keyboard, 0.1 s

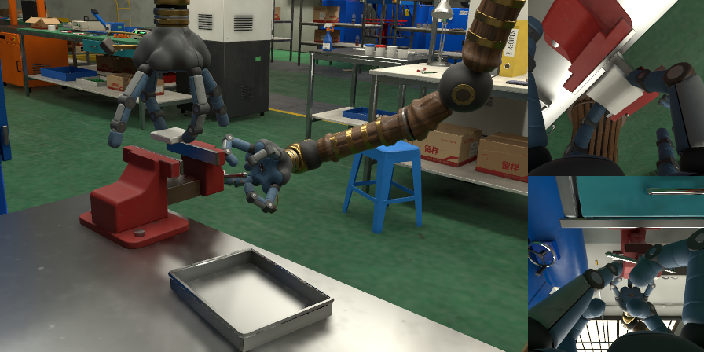R -68 373 1142, -68 0 -73, 52 -71 -48, 15, tips 0 0 179, 34 0 132, 0 34 132, -34 0 132. L -155 224 957, 0 100 1, -74 0 68, 54, tips 0 36 178, 121 0 174, 0 -37 178, -119 0 175. Camera 385, 1 31 95, 100 -3 0

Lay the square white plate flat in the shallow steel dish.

L> d8 r8 s16 x15 index -2 0 1
